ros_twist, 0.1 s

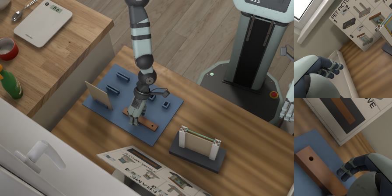R 559 -315 28, 1 -1 -100, 99 -15 1, 36, tips 13 15 104, 20 64 105, 5 64 105, -8 34 55. L 436 171 302, 0 0 -100, -100 0 0, 81, tips 13 10 103, 18 -89 104, 3 -89 105, -11 -90 102. Base. Camera 1041 47 1311, -40 -26 -88, -42 91 -8

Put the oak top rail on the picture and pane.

right_twist: {linear: {x: -0.001, y: -0.003, z: -0.009}, angular: {x: 0.00, y: 0.00, z: 0.00}}
right_gripper: {position: 0.027}
right_thumb: {thumb_x: -0.008, thumb_y: -0.147, thumb_z: 0.030}
right_index: {index_x: 0.010, index_y: 0.060, index_z: 0.010}
right_middle: {middle_x: 0.000, middle_y: 0.057, middle_z: 0.018}
right_ring: {ring_x: -0.010, ring_y: 0.000, ring_z: 0.020}
left_twist: {linear: {x: 0.000, y: 0.000, z: 0.000}, angular: {x: 0.00, y: 0.00, z: 0.00}}
left_gripper: {position: 0.081}
left_thumb: {thumb_x: 0.000, thumb_y: 0.000, thumb_z: 0.000}
left_index: {index_x: 0.000, index_y: 0.000, index_z: 0.000}
left_middle: {middle_x: 0.000, middle_y: 0.000, middle_z: 0.000}
left_ring: {ring_x: 0.000, ring_y: 0.000, ring_z: 0.000}
cmd_vel: {linear: {x: 0.000, y: 0.000}, angular: {z: 0.00}}
